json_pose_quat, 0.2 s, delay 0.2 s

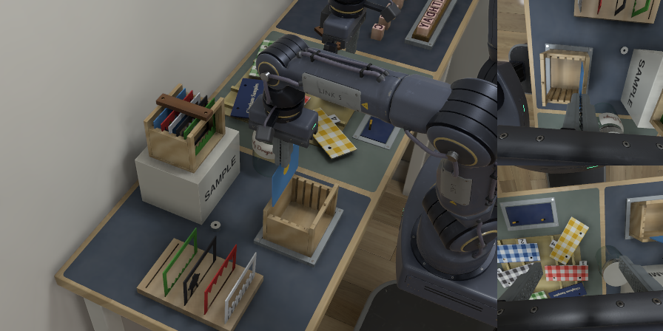R 377 4 254, 0 0 -100, 0 100 0, 110. L 384 255 201, 0 -5 -100, 100 0 0, 2. Base. Camera 53 1018 1027, 33 -62 -71, -89 -46 0
{"right": {"position": [0.377, 0.004, 0.254], "rotation": [0.001, 0.000, -1.000, 0.001], "gripper": 0.110}, "left": {"position": [0.384, 0.255, 0.201], "rotation": [0.017, 0.706, 0.707, -0.018], "gripper": 0.002}, "base": [0.000, 0.000, 0.000]}

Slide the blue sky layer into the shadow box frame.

{"right": {"rotation": [0.001, 0.000, -1.000, 0.000]}, "left": {"position": [0.382, 0.253, 0.187], "rotation": [0.018, 0.707, 0.707, -0.018], "gripper": 0.000}}
